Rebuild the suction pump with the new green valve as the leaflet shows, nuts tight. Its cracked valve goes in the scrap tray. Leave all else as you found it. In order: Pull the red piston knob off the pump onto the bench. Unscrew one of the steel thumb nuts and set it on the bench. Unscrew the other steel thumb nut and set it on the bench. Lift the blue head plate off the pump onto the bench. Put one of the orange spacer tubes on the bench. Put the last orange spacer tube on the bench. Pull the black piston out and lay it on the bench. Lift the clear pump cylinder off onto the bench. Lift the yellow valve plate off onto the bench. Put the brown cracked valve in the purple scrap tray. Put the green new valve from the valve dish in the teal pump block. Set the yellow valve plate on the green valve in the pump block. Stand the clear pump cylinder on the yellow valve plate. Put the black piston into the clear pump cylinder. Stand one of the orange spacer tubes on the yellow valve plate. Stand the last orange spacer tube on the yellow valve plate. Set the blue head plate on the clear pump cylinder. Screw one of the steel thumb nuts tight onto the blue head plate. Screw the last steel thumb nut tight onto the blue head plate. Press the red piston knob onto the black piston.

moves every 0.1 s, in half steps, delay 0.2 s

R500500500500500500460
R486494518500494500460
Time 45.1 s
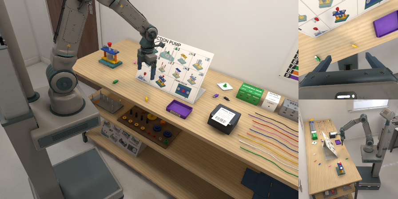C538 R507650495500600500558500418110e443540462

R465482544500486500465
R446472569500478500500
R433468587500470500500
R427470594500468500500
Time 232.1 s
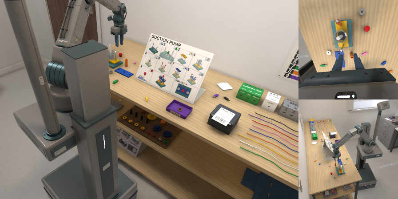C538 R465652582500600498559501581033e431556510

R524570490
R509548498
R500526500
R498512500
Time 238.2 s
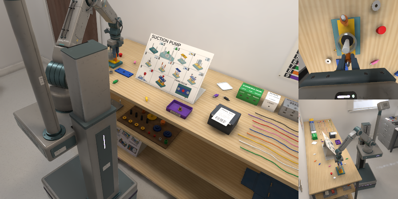C538 R456671580500600499559501581016e431560514

hold
hold
hold
R500470500
R500438498
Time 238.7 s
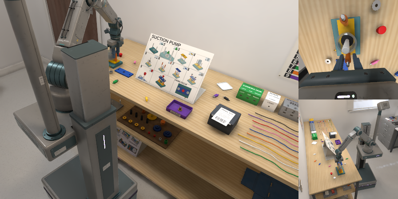C538 R456671580500600499559501581028e431560514

R503408496
R506402491
R523456466
R540526440498502500540
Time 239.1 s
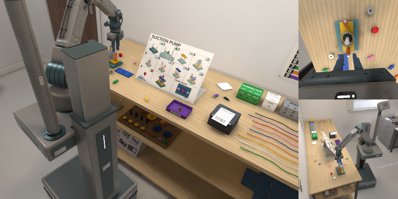C538 R457656579500600499559501581028e430555509

R549572432498502500540
R545586433500500500540
R543590435
R540584440
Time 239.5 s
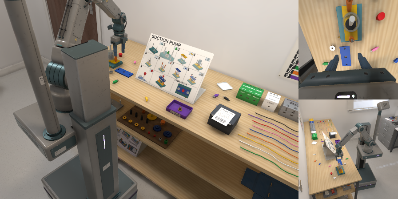C538 R465663567500600499559501580070e432552504

R528568458
R512546480
R503526493
R502512498500502500500
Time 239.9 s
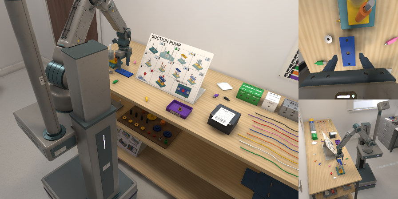C538 R472679556499600499559501580070e439555506

hold
hold
hold
R500520500
R502540500
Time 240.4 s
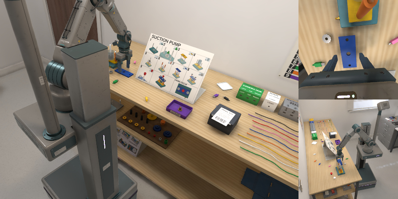C538 R472682556499600499560501580070e440557507

R502536500
R500518502
hold
R500502500
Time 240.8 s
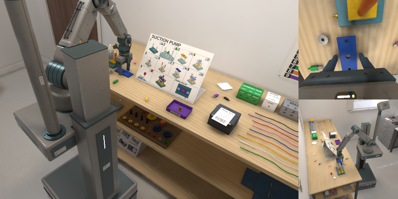C538 R473688556499600499560501580070e442560510

hold
R500502500500500500460
R500502500500500500460
R498502500498500500460
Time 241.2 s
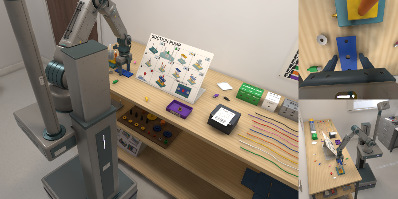C538 R473688556500600499560501580069e442560510

R498502500498500502490
R498502498500500502490
R500502498500500500490
hold
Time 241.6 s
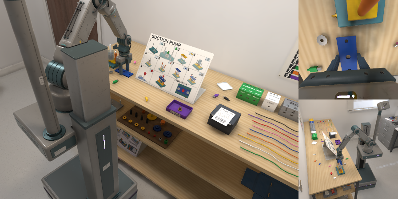C538 R472688556499600499560501580053e442560511

hold
R500502500
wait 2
R500464500
R500422500
R495390503
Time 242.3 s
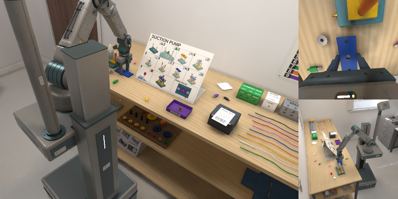C538 R472687556500600499560501580053e442560510

R490380512
R474384532
R456398549
R438424572
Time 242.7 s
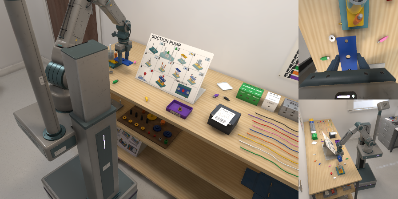C538 R471664558500600499560501580053e436551501

R429448586
R421468593
R424480590500498500500
R445502565
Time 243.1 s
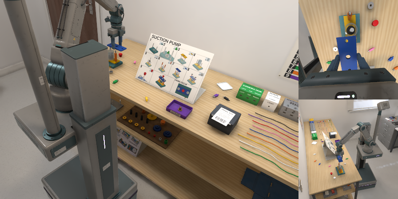C538 R457649574500600499560501580053e429549501

R471520537
R489520514
R495510503
R498506500
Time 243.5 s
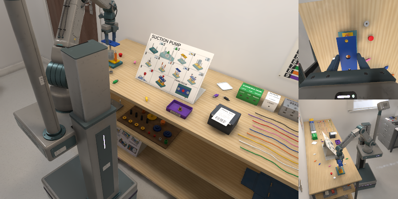C538 R447650586500600498560501580053e425555509

hold
hold
hold
hold
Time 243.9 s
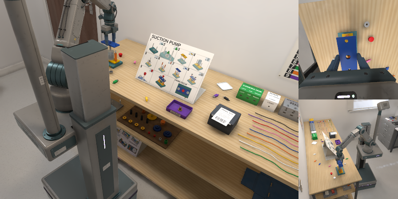C538 R447651587500600499560501580053e425555510

R500502502
R500506502
hold
R498504500
R498504500
R500508500
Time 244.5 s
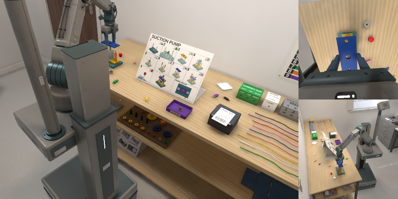C538 R447652587500600499560501580053e425556511

R500514500
R500518500
R500514500
hold
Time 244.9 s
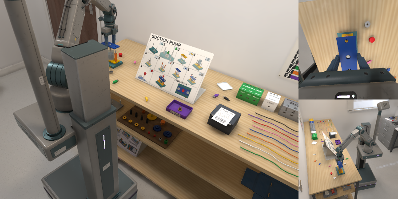C538 R447654587500600499560501580053e425556511

hold
R500500500
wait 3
R498504500
R498510500
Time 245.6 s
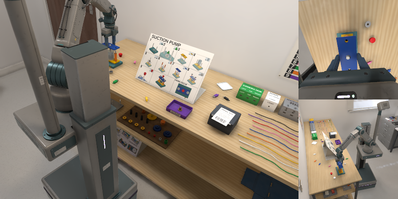C538 R447656587500600499560501580053e426557512

R498512500
R500512500
R500512500
R500514500
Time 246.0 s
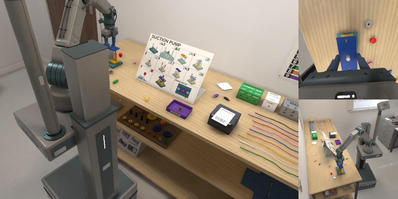C538 R447658587500600499560501580053e426557513

R500520500
R500526500
R500522500
R500516500
